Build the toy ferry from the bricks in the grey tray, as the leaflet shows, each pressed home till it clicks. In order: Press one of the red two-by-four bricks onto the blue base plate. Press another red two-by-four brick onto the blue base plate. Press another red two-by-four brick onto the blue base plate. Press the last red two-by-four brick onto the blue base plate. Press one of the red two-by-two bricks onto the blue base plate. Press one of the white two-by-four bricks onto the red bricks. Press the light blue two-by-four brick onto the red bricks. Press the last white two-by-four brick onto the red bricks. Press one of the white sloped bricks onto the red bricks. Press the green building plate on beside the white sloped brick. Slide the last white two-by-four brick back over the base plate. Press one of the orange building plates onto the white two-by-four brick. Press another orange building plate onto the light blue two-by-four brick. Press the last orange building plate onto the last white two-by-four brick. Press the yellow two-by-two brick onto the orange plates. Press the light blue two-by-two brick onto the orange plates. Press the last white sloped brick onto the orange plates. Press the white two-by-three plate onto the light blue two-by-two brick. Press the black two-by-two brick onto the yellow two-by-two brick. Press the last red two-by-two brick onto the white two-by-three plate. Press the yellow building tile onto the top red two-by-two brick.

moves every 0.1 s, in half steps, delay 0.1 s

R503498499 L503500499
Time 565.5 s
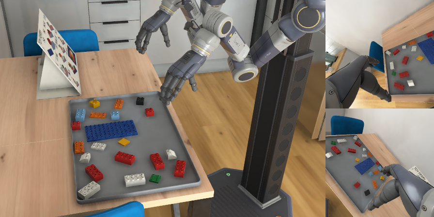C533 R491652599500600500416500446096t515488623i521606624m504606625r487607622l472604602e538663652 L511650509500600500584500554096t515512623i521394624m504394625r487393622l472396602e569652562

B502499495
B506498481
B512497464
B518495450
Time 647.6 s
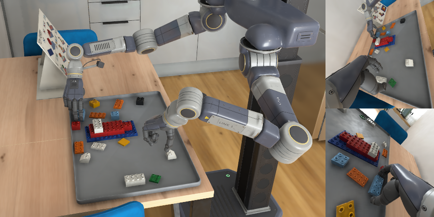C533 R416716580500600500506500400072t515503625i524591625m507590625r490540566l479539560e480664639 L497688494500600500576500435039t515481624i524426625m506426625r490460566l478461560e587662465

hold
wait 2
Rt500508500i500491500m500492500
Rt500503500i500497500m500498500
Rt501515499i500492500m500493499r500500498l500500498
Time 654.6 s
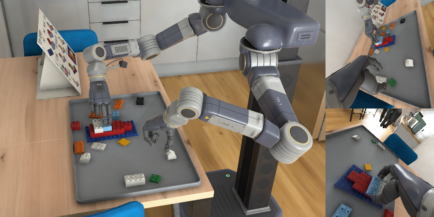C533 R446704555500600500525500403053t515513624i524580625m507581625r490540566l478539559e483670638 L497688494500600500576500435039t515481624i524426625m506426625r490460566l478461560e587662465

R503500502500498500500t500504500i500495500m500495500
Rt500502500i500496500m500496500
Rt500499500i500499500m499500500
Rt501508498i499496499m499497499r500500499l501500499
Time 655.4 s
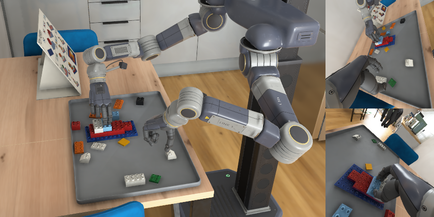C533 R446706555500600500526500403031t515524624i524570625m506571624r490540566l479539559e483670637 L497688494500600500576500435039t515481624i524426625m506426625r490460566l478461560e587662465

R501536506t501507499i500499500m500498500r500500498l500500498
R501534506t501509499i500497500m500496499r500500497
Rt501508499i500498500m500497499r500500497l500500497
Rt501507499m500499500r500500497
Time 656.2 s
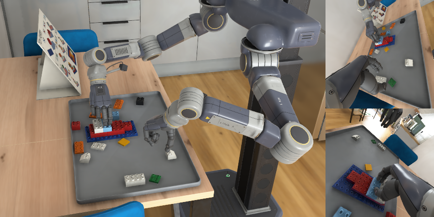C533 R447707554500600497526497403022t516529623i523566623m506566623r490540562l479540556e483671638 L497688493500600500576500435039t515481624i524426625m506426625r490460566l478461560e587662465

R499526509t500494501i501510503m501509503r500500502 L497500501t500504500i500495500m500495500
R500506507t500493501i501511503m501510503 L489512498500494500500t500513500i500487500m500487500
R500484507t500492501i501511503m500510503r500500502 L479522496500486500500t500516500i500484500m500484500
R502470504t500491501i501509502 L477526494500476500500
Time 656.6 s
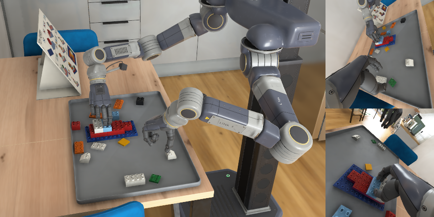C533 R446707555500600498526498403030t515526624i524571625m507572625r490540565l479539560e483670638 L496689493500600500577500436048t515484624i524421625m506422625r490460566l478461560e586662465

R504464505t500499500i500499500m499500500 L482524495500468500500
R508474520i499495499m500496499 L483522496500464500500
R510486535500502500500t500502500m500495499 L482524498499464502500e501508506
R512490558500508500500t500502500i499497499m500496499 L481526497499466502500
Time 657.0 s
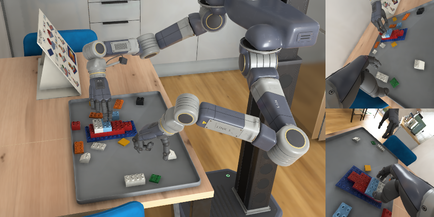C533 R447701556500600500526500403042t515519624i524576627m506576627r490540566l479539560e482669639 L491695491500600500590500455072t515497624i524410625m506410625r490460566l478461560e586666467

R514486577500514500500 L479526496500466500500
R518484589500520500500e531524576 L479526496500464500500
R522484594500524500500e537524578 L482524495499464502500
R522484596501524498500e545524570 L481524497499464502500
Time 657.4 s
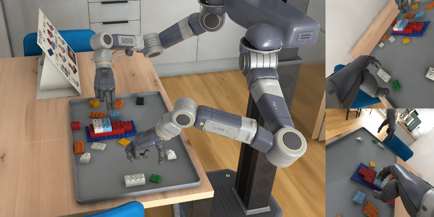C533 R449698572500600500516500401037t515521624i523573626m506573626r490540566l479539560e488673653 L486701490500600500598500481072t515497624i524409625m506410625r490460566l478461560e585668468

R521484595501524498500e548524561 L480526494500464500500
R519484594500526500500e552522556 L480528494500464500500
R519484594500526500500e552520551 L480526494500466500500
R521484595501524498500 L480524494498474499500
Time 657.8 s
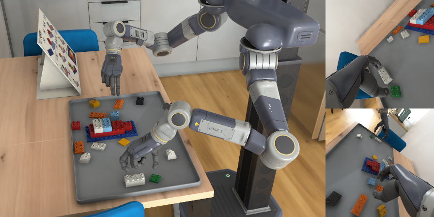C533 R454694593499600500496500400037t515521624i523573626m506572626r490540566l479539560e499679668 L482707489500600501600500509072t515497624i524409625m506410625r490460566l478461560e582673470

R521484595501524498500 L482524495498484499500
R521484595501524498500 L489514498499492502500
R520484593501524498500 L498504499
R519484587500520500500e547504531
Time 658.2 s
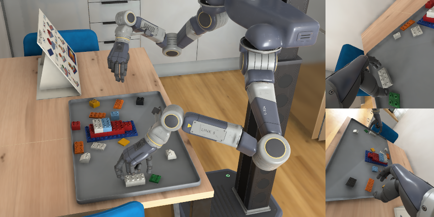C533 R458691614500600500477500403037t515521624i523573626m506572626r490540566l479539560e511684677 L478712487500600500597500523072t515497624i524409625m506410625r490460566l478461560e578676472

R517486579500516500500
R513490559
R509494537503502499500
R505496518
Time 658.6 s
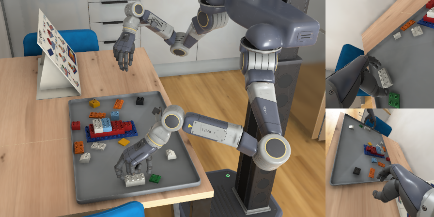C533 R461688631500600499465499406037t515521624i523573626m506572626r490540566l479539560e521685683 L478712487500600500597500523072t515497624i524409625m506410625r490460566l478461560e578676472

hold
R502500501500500500500
hold
L502502501
R501498498 L500516500
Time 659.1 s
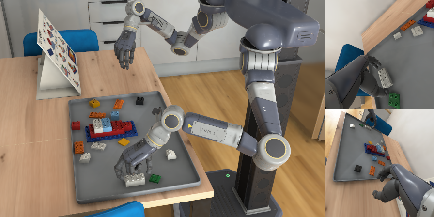C533 R462688634500600500465500406037t515521624i523573626m506572626r490540566l479539560e521685683 L478712487500600500597500523072t515497624i524409625m506410625r490460566l478461560e578676472

L499528497
L499520497
L501508498
hold
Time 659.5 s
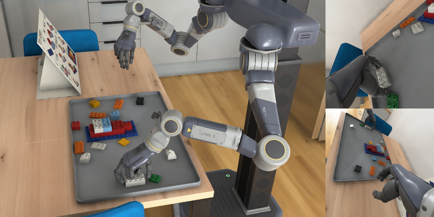C533 R461688634500600500465500406037t515521624i523573626m506572626r490540566l479539560e521684683 L477716487500600500597500523072t515497624i524409625m506410625r490460566l478461560e578678474

L502500501
R502500501 L502500501
hold
Lt500494500i500506500m500504500
Li500507500m500511500
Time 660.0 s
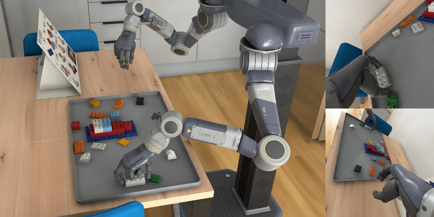C533 R461688634500600500465500406037t515521624i523573626m506572626r490540566l479539560e521685683 L477717487500600500597500523072t515497624i524410625m506410625r490460566l478461560e578679474

Lt500494500
Lt500495500i500506500m500505500
Lt500492500
Lt501477498i499510500m500508498r500499498l501499498
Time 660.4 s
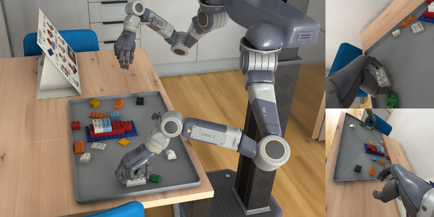C533 R461688634500600500465500406037t515521624i523573626m506572626r490540566l479539560e521685683 L477717487500600500597500523061t515493624i524417625m506417626r490460566l478461560e578679474

Lt502464493i499516498m500515496r500500497
Lt503462492i499518498m500517496l501500497
Li499520497m500519495r500500497l501500497
Lt503465493i498519498m499518496r500500497
